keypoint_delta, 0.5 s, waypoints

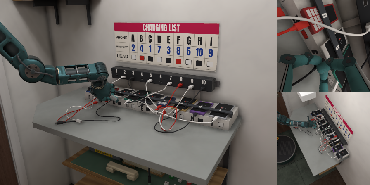R -138 435 1203, 42 61 67, 88 -46 -14, 7, tips 0 -14 138, -5 -3 127, -13 8 136. Base. Camera 491, -1 33 95, 100 3 0

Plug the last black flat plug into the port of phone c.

R513493500482508500472518503t500510492i500500501m515492489 B500500500
